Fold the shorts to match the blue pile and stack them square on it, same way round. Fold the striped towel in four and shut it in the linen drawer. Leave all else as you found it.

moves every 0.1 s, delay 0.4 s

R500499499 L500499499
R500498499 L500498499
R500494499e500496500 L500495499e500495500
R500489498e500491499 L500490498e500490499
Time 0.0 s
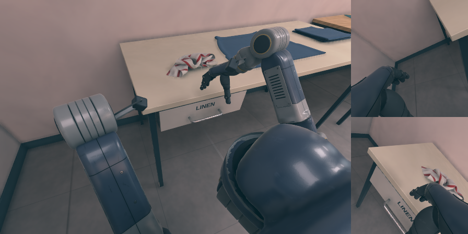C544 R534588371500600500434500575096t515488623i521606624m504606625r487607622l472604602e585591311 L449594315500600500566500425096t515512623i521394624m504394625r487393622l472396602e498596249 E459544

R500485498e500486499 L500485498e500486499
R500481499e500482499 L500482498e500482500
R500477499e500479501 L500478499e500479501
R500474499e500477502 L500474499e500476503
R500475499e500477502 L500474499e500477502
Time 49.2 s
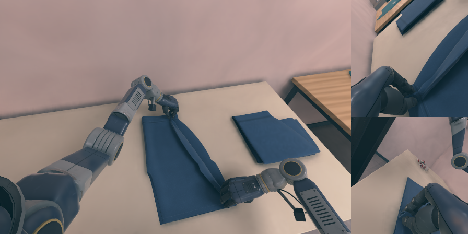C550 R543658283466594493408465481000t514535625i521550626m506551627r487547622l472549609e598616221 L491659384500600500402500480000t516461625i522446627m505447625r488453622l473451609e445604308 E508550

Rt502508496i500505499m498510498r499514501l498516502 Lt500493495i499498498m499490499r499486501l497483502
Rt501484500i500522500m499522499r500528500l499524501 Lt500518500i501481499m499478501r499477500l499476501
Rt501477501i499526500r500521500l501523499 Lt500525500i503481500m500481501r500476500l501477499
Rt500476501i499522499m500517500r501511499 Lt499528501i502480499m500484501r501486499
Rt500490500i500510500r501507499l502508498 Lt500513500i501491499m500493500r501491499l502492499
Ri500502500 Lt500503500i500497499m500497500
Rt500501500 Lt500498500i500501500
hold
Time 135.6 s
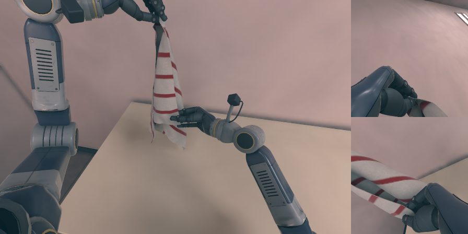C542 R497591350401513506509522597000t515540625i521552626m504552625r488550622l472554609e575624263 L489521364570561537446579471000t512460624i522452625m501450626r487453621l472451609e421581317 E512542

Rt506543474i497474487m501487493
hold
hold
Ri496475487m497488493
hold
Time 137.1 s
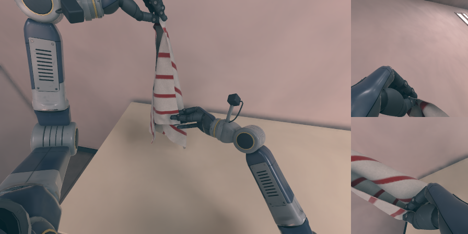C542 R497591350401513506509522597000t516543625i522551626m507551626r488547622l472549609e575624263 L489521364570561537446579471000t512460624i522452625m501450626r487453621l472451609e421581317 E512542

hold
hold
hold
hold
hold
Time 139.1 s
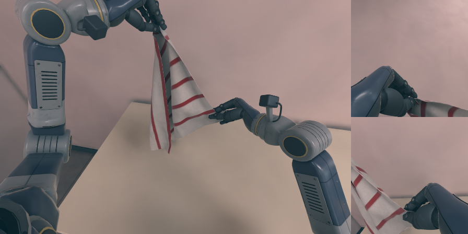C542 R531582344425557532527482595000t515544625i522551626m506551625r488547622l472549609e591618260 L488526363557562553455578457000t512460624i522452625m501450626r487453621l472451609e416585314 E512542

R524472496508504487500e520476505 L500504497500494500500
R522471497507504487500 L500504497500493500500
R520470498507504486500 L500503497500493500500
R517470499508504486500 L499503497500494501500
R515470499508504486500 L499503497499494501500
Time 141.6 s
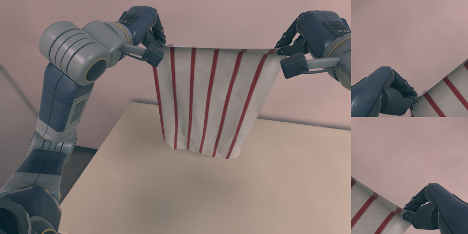C542 R560534345503564577502423564000t515545624i523551626m506552626r488547622l472549609e612575271 L487534361529564571476577441000t513457623i522450626m502448628r487453621l472451609e418584315 E512542

hold
hold
hold
hold
hold
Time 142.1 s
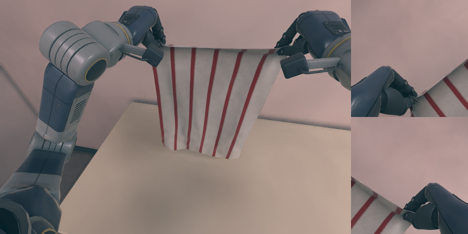C542 R560534345503564577502423564000t515545624i523551626m506552626r488547622l472549609e612575271 L487534361529564571476577441000t513457623i522450626m502448628r487453621l472451609e418584315 E512542

hold
hold
hold
hold
hold
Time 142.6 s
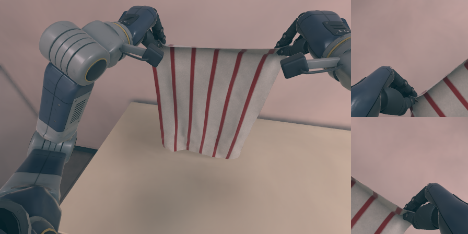C542 R560534345503564577502423564000t515545624i523551626m506552626r488547622l472549609e612575271 L487534361529564571476577441000t513457623i522450626m502448628r487453621l472451609e418584315 E512542

hold
hold
hold
hold
hold
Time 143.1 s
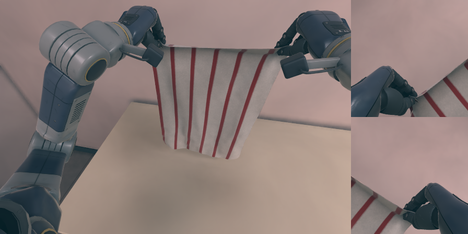C542 R560534345503564577502423564000t515545624i523551626m506552626r488547622l472549609e612575271 L487534361529564571476577441000t513457623i522450626m502448628r487453621l472451609e418584315 E512542

hold
hold
hold
hold
hold
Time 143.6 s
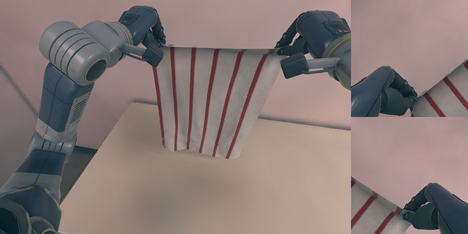C542 R560534345503564577502423564000t515545624i523551626m506552626r488547622l472549609e612575271 L487534361529564571476577441000t513457623i522450626m502448628r487453621l472451609e418584315 E512542

hold
hold
hold
hold
hold
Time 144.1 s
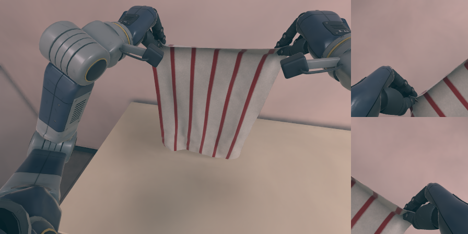C542 R560534345503564577502423564000t515545624i523551626m506552626r488547622l472549609e612575271 L487534361529564571476577441000t513457623i522450626m502448628r487453621l472451609e418584315 E512542

hold
B500499501
B498495506
B494488513
B491480521
B488473529
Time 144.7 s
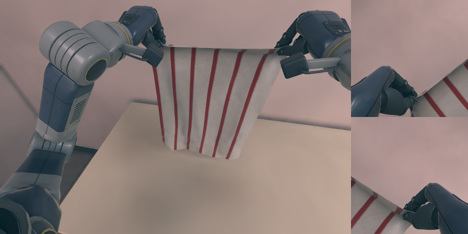C542 R560534345503564577502423564000t515545624i523551626m506552626r488547622l472549609e612575271 L487534361529564571476577441000t513457623i522450626m502448628r487453621l472451609e418584315 E512542

B486466536
B484460543
B482455549
B480450554
B478446559
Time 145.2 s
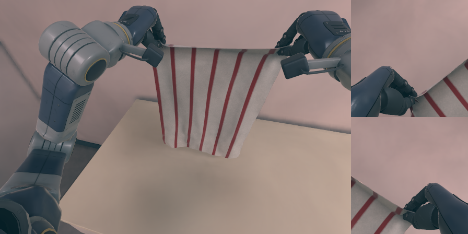C542 R560534345503564577502423564000t515545624i523551626m506552626r488547622l472549609e614575271 L487534360529564571476577441000t513457623i522450626m502448628r487453621l472451609e419583312 E512542

R503501498t506539476 B477442563
B476439566
B475436568
B475435570
B475434570
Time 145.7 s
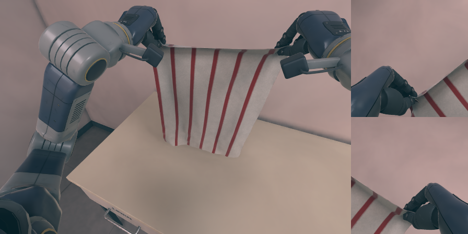C542 R560534345503564577502423564000t515545624i522551626m506552626r488547622l472549609e614575272 L487534360529564571476577441000t513457623i522450626m502448628r487453621l472451609e419584311 E512542

B475435570
B475436569
B476438567
B477441564
B478445560
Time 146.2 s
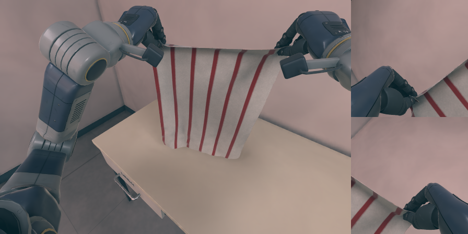C542 R560534345503564577502423564000t515545624i522551626m506552626r488547622l472549609e614575272 L487534361529564571476577441000t513457623i522449626m503448628r487453621l472451609e419584311 E512542

B480449555
B481453550
B483459545
B485465538
B488472530
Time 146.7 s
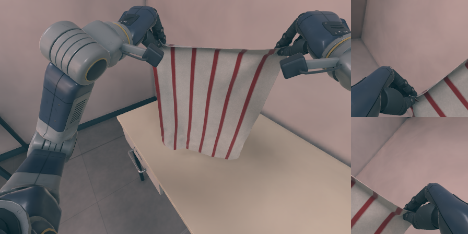C542 R560534345503564577502423564000t515545624i522551626m506552626r488547622l472549609e613575272 L487534361529564571476577441000t513457623i523449626m503448628r487453621l472451609e418584312 E512542

B491479523
B494486516
B497493508
hold
hold
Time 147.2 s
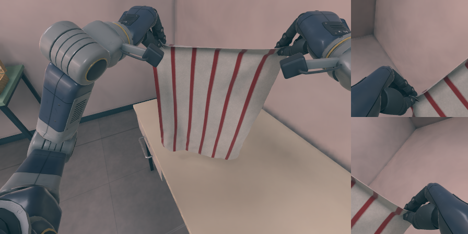C542 R560534345503564577502423564000t515545624i522551626m506552626r488547622l472549609e612575272 L487534361529564571476577441000t514457623i523449626m503448628r487453621l472451609e418584315 E512542

hold
hold
hold
hold
hold
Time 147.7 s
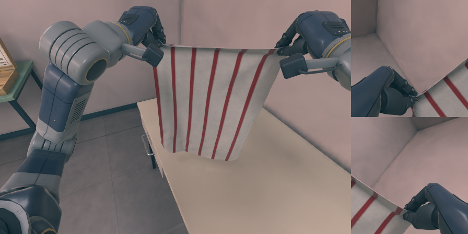C542 R560534345503564577502423564000t515545624i522551626m506552626r488547622l472549609e612575271 L487534361529564571476577440000t514457623i523449626m503448628r487453621l472451609e418584315 E512542

hold
R499499499500500500500 L499499499500500500500
hold
hold
hold
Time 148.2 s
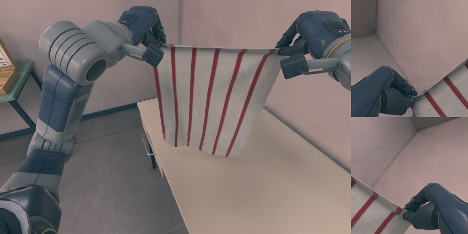C542 R560534345503564577502423564000t515545624i522551626m506552626r488547622l472549609e612575271 L487534361529564571476577441000t514457623i523449626m503448628r487453621l472451609e418584315 E512542

L499500499
hold
R500501499 E497502
E482509
E462519
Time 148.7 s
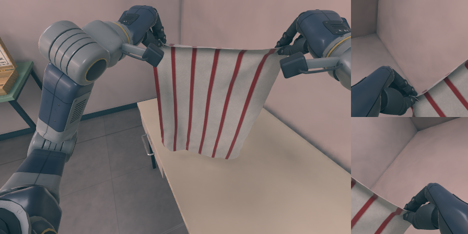C542 R560533345504564577502423564000t515545624i522551626m506552626r488547622l472549609e612574271 L487534360529564571476577441000t514457623i523449626m503448628r487453621l472451609e418584315 E512542

E450525
E458521
hold
hold
hold
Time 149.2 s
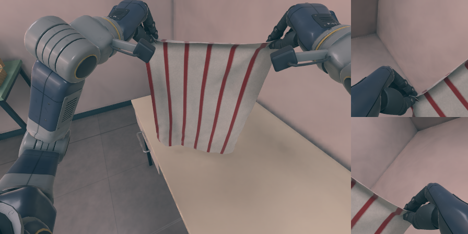C545 R548532351496564577496423564000t515545624i522551626m506552626r488547622l472549609e608573282 L475533359523564573482577439000t514457623i523449626m503448628r487453621l472451609e410583308 E507545

hold
hold
hold
hold
hold
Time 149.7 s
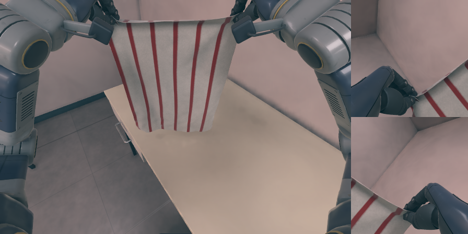C548 R534531357488564576489423563000t515545624i522551626m506552626r488547622l472549609e601572295 L460532356514564576489577437000t514457623i523449626m503448628r487453621l472451609e402581298 E500548

hold
hold
hold
hold
hold
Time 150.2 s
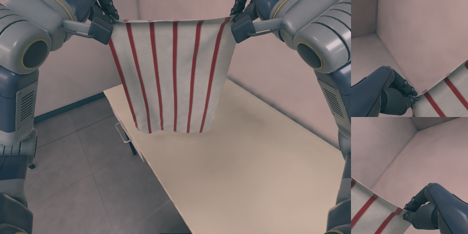C548 R534531357487564576489423563000t515545624i522551626m506552626r488547622l472549609e601572295 L460532356514564576489577437000t514457623i523449626m503448628r487453621l472451609e402581298 E500548

hold
hold
hold
hold
hold
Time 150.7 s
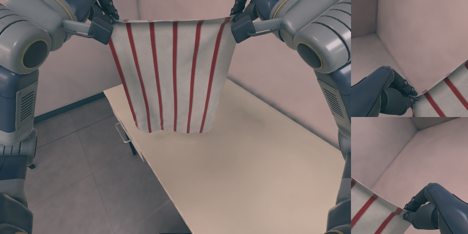C548 R534531357487564576489423563000t515545624i522551626m506552626r488547622l472549609e601572295 L460532356514564576489577437000t514457623i523449626m503448628r487453621l472451609e402581298 E500548

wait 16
R500509501 L499508500
R500517502 L498516502
R500520503 L498519503
R500521503 L498519503500499500500
R501521503500499501500 L498519503
R500520504 L498518504
R500515510e500513494 L498515509
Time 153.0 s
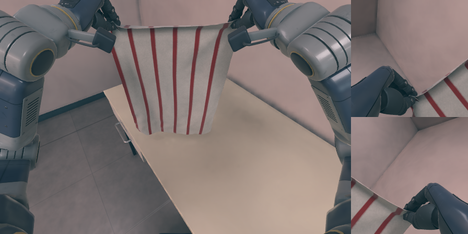C548 R533537358487564576489423563000t515545624i522551626m506552626r488547622l472549609e601577294 L460537357514564576489577437000t514457623i523449626m503448628r487453621l472451609e402587296 E500548

R500511516 L498511516
R501510519 L498509520e501505498
R500510520 L498509520e501504498
R500509520 L498508519
R500509519 L498508519
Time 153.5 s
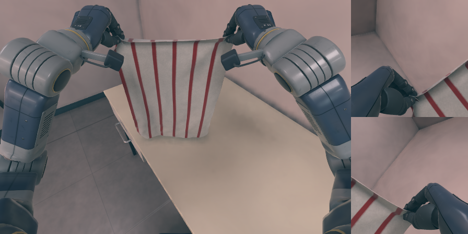C548 R533546363487564576489423563000t515545624i522551626m506552626r488547622l472549609e600586291 L459546363513564576489577437000t514457623i523449626m503448628r487453621l472451609e404595292 E500548

R501509519 L498509520
R501509519 L498509520
R501510520 L498508520
R501510520 L499508520
R501509519e497501502 L499509519
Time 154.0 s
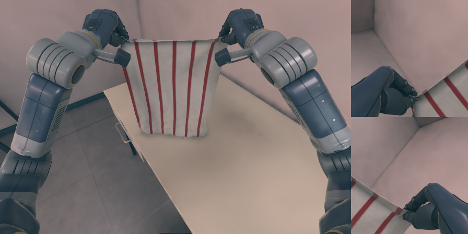C548 R533550374487564576489423563000t515545624i522551626m506552626r488547622l472549609e597589292 L459551374514564576489577437000t514457623i523449626m503448628r487453621l472451609e405597292 E500548

R500510519 L498510519
R500514521 L498513521
R500519522 L498518523e503503500
R500521523 L498520524
R500521523 L497520523
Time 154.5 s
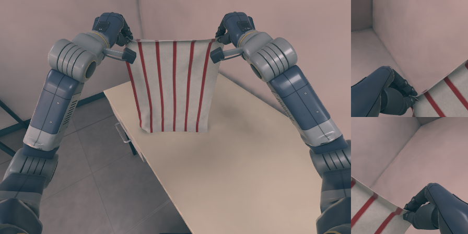C548 R533555385487564576489423563000t515545624i522551626m506552626r488547622l472549609e595590293 L459556385513564576489577437000t514457623i523449626m503448628r487453621l472451609e408599292 E500548

R501522523 L498520523
R501522522 L498520523
R501521522 L498521523
R500521523 L498521523
R500522523e492499506 L498520523
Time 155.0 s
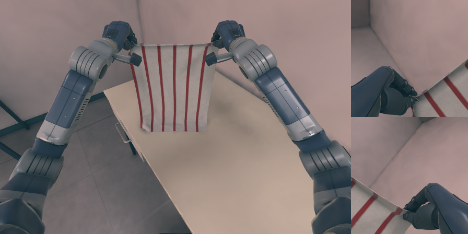C548 R533566398486564576489423563000t515545624i522551626m506552626r488547622l472549609e591594294 L459566397513564576489577437000t514457623i523449626m503448628r487453621l472451609e410601293 E500548

R500522523e492499506 L497520523
R501521522e489500507 L498520523
R500521522e487500508 L498520523
R501521522e486499508 L498520523
R500522522e484499509 L498520523
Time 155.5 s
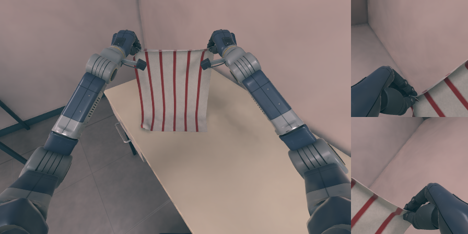C548 R533577411487564576489423563000t515545624i522551626m506552626r488547622l472549609e586595297 L459577410514564575489577437000t514457623i523449626m503448628r487453621l472451609e415601295 E500548

R500522522e483497510 L497520523
R500521523e481496511 L498520523
R500521522 L498520523
R501522522 L498520523
R501521522 L498520523
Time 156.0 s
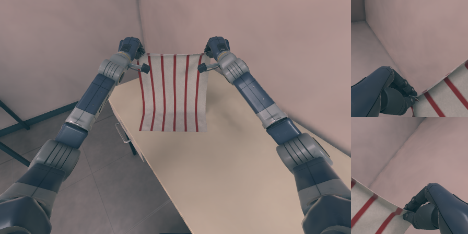C548 R533588424487564576489423563000t515545624i522551626m506552626r488547622l472549609e578594301 L459588424513564576489577437000t514457623i523449626m503448628r487453621l472451609e420599299 E500548

R500521521 L498520522
R500518518 L498516518
R500516514 L497513514
R500513511 L497511512
R500509505 L496505508
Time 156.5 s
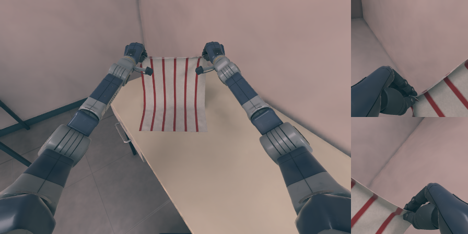C548 R533599437486564576489423563000t515545624i522551626m506552626r488547622l472549609e566590307 L459600437514564575489577437000t514457623i523449626m503448628r487453621l472451609e427590306 E500548

hold
hold
hold
hold
hold
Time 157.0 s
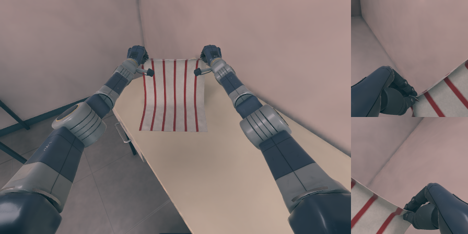C549 R533604444486564576489423563000t515545624i522551626m506552626r488547622l472549609e554581312 L459605443514564576489577437000t514457623i523449626m503448628r487453621l472451609e439579312 E500548

hold
hold
hold
hold
hold
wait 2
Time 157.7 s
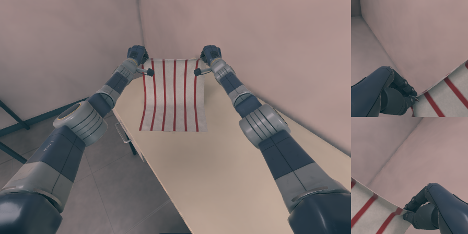C549 R533604444486564576489423563000t515545624i522551626m506552626r488547622l472549609e554581312 L459604444514564576489577437000t514457623i523449626m503448628r487453621l472451609e439579312 E500548

hold
R501504491499500499500 L498504491499499501500
R500508486 L498508485
R500510484498500500500 L498508483498499500500
R500509484 L498507484
R500509484498500500500 L498508484499500500500
R500511484 L499510484498500501500
R500514482498499499500 L499512483
R500518480498499499500 L498516481498500500500
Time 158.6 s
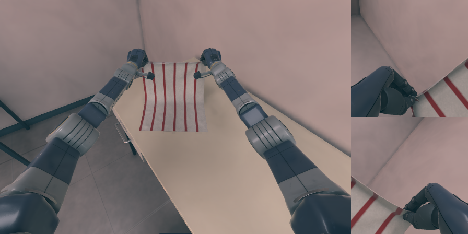C548 R533607439487566574489424565000t515545624i522551626m506552626r488547622l472549609e561591308 L459608439513566574489575435000t514457623i523449626m503448628r487453621l472451609e431589308 E500548

R500519479498500500500 L498517479498500500500
R500519478498500500500 L497517479498499500500
R499518478498500500500 L497517480498499501500
R500519479497500500500 L498517480498500501500
R500519480 L498517480498500500500
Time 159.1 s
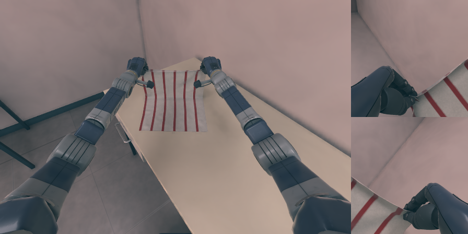C548 R533615430487568572488427567000t515545624i522551626m506552626r488547622l472549609e565602301 L459616430513568572488573433000t513457623i523449626m503448628r487453621l472451609e428602300 E500548

R499519479498499499500 L497518481498500500500
R500519479498500499500 L497517481498500500500
R500519479498500500500 L497516480498499501500
R500519479497500500500 L498517480498499501500
R500518479 L498517481498500500500
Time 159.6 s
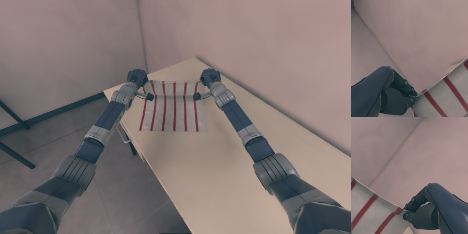C548 R532625420488571570487429570000t515545624i522551626m506552626r488547622l472549609e568611292 L459626420512571569488570430000t513457623i523449626m503448628r487453621l472451609e428612291 E500548

R499518479498500500500 L497517481498500500500
R499518480498499499500 L497517481498499501500
R500516481497499499500 L497515482498499501500e498509486
R500515481497500500500 L498513483498500500500e495506488
R500514481497500500500 L498512483497500500500
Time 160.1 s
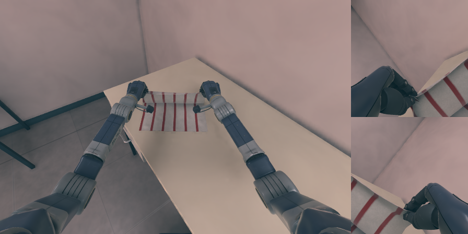C548 R532635410488573567487432572000t515545624i522551626m506552626r488547622l472549609e567620283 L458636410512574567488568427000t513457623i523449626m503448628r487453621l472451609e427620282 E500548

R500513482497500500500 L498512483497500501500
R500512482497500500500 L498511483497500501500
R500513481497500499500 L497512483497499501500
R499513482497500499500 L497512483497499501500
R500513482497500500500 L498511484
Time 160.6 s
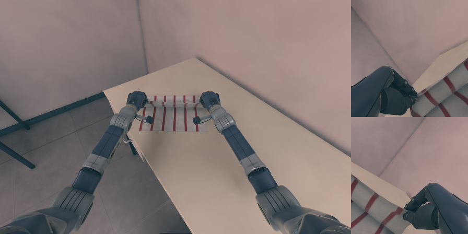C548 R532643401488577563486436575000t515545624i522551626m506552626r488547622l472549609e568624275 L458644401511577563487564425000t513457623i523449626m503448628r487453621l472451609e427624274 E500548

R500513482497500500500 L498512484498500500500
R500513482497500499500 L498513483497500500500
R499513482 L497511483497500501500
R500512482498500500500 L497511484497500501500
R500509484497500500500 L498508486
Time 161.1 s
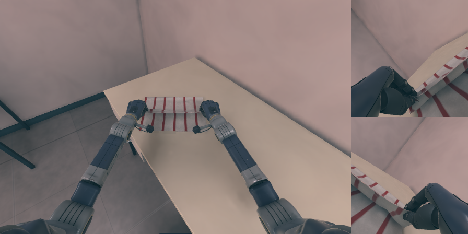C548 R532651392489580559486440579000t515545624i522551626m506552626r488547622l472549609e568628267 L458651393510580560487561422000t513456623i523449626m503448628r487453621l472451609e428628267 E500548

R500505487 L499505488498499500500
R500504489498500500500 L498503490498499501500
R500504489 L498502490
R500504488498499500500 L498503489499500500500
R500503489 L498503490498500500500
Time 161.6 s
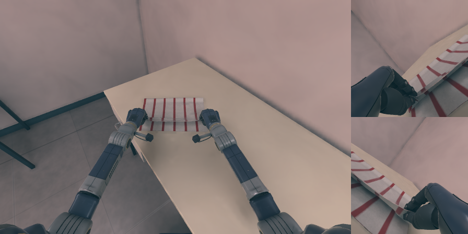C548 R532656384490582556486443581000t515545624i523551626m506552626r488547622l472549609e567630260 L458657385510582556486557419000t513456623i523449626m503448628r487453621l472451609e429630260 E500548

R500502493499500500500 L498501494
hold
R500499498
hold
hold
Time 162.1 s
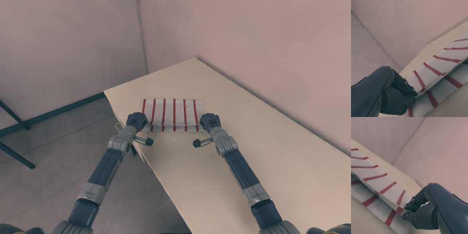C548 R532659379490584554485445582000t515545624i523551626m506552626r488547622l472549609e567631256 L458659381510584554486554417000t513456623i523449626m503448628r487453621l472451609e429631256 E500548

R500499498 L498499497
R500500497 L498499496
L498499496
R500500497 L498499496
hold
L497499498
hold
